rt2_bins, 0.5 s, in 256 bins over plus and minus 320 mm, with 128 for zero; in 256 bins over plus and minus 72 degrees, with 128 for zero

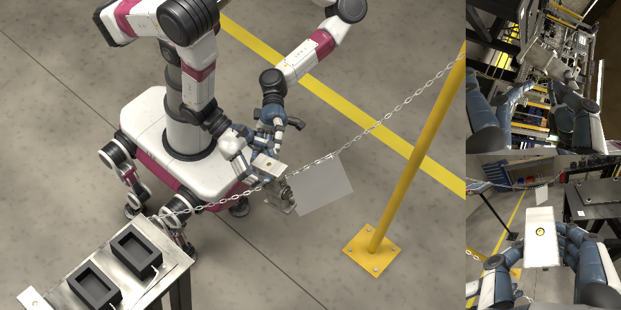R 530 -209 236, 92 11 -38, 9 -99 -8, 35, tips 0 -28 144, 23 24 146, 0 24 145, -23 24 146. L 474 -122 170, 65 -76 2, 19 18 96, 29, tips 0 24 145, 23 -102 129, 0 -23 147, -23 -102 129. Camera 1008 -914 1552, -36 43 -83, 73 68 4

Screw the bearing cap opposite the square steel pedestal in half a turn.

0 140 139 128 135 142 74 216 128 128 128 128 128 128 128 128 128 128 128 128 139 129 126 51 184 117 196 128 128 128 128 128 128 128 128 128 128 128 128
